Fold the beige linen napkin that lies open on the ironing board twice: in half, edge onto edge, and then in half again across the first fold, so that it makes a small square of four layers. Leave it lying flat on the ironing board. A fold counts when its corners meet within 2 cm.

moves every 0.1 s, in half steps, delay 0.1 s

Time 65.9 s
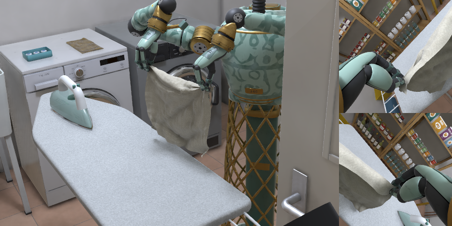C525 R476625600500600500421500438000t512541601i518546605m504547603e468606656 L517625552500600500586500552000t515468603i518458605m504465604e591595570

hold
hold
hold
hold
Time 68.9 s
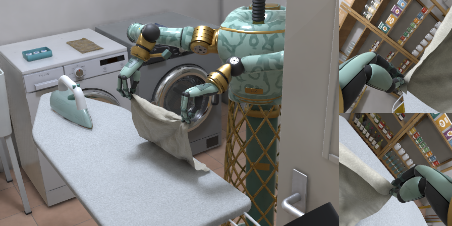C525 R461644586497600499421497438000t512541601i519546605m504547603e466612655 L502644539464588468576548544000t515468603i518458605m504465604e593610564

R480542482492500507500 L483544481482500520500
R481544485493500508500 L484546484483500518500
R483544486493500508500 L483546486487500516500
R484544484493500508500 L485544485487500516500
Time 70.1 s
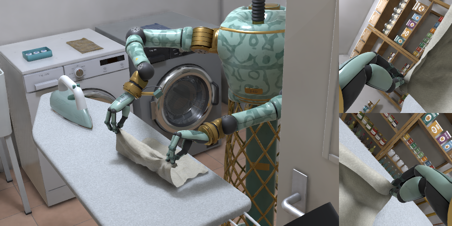C525 R450667577484598487423480440000t512541601i518546605m504547603e466616652 L492667529443565450560575529000t515468603i518458605m504466603e583646575

hold
hold
R502498501
L504494505
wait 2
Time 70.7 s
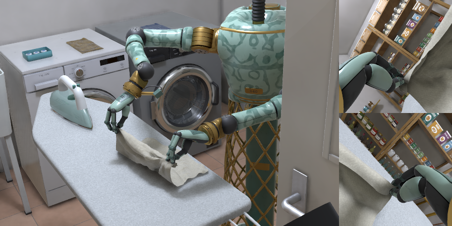C525 R450667577484598487423480440000t512541601i518546605m504547603e466616652 L492667529443565450560575529000t515468603i518458605m504466603e583646575

hold
R514500512502500496500 L515496510508498493500
R526504523506500494500 L523498517518496485500
R531506526507500492500 L525504521520498479500
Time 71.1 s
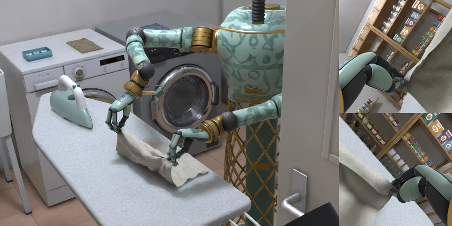C525 R452667578486598488422482440000t512541601i518546605m504547603e466616652 L493667530446569452562571532000t515468603i518458605m504466603e584644573

R531508526508500490500 L525510521521498478500
R530514528508500490500 L524514518523498478500
R530518528509500491500 L524516518521498478500
R529524527509500491500 L522520519522500476500e493470496
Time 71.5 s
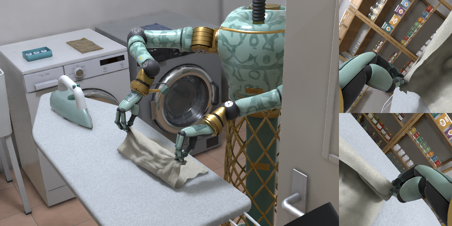C525 R458670584493600493422490439000t512541601i518546605m504547603e466618655 L498670535459584464572554544000t515468603i518458605m504466603e587635568

R529528527508500490500 L520524518521500478500e488474500
R525526525507500492500 L518522517518500480500e483476502
R518520521506500494500 L516518513516500484500e482482504
R511512513 L510512510510500490500
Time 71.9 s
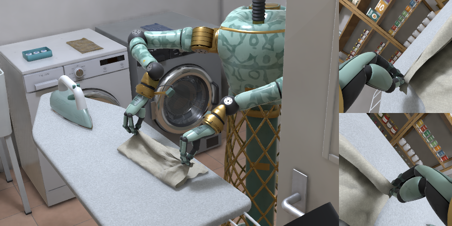C525 R464675590499600499421498438000t512541601i519546605m504547603e466620657 L502675538473594477579535550000t515467603i518458605m504466603e587629567

R506504506
L505500503
hold
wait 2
L504502505
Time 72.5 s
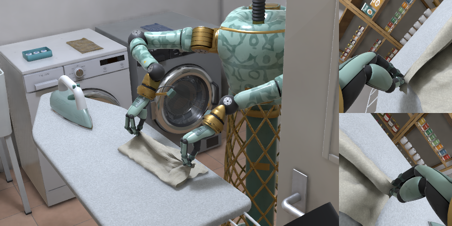C525 R464676590500600500421500438000t512541601i519546605m504547603e466620658 L503676538476595479580531551000t515468603i518458605m504466603e586627567

L503504504
hold
hold
R502510501 L504512502502500496500
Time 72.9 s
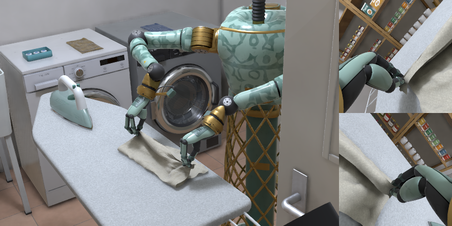C525 R464676590500600500421500438000t512541601i519546605m504547603e466620658 L502677539476595479580531551000t515468603i518458605m504466603e585628567

R498522499 L501522498506500494500
R496528498 L498526499507500492500
R499528497 L498526499507500492500
R498526499 L500526500506500494500
